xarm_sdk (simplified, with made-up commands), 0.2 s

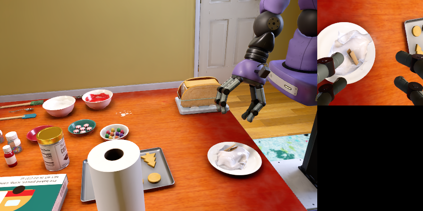R 446 273 163, 39 27 -88, 92 -10 37, 64, tips 18 -40 146, 18 40 147, -18 40 146, -18 -40 147. Camera 726 894 527, -9 -88 -46, -99 12 -4
arm.set_servo_cartesian([446.3, 273.2, 163.4, 157.1, -16.6, 90.7])
arm.set_gripper_position(428)
arm.move_thumb(18.4, -39.7, 146.4)
arm.move_index(18.4, 39.8, 146.9)
arm.move_middle(-18.4, 39.9, 146.5)
arm.move_ring(-18.4, -40.1, 146.8)

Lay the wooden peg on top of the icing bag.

arm.set_servo_cartesian([447.6, 273.5, 160.6, 157.9, -16.7, 92.0])
arm.set_gripper_position(382)
arm.move_thumb(18.4, -34.7, 146.4)
arm.move_index(18.4, 34.8, 146.9)
arm.move_middle(-18.4, 34.9, 146.5)
arm.move_ring(-18.4, -35.1, 146.8)
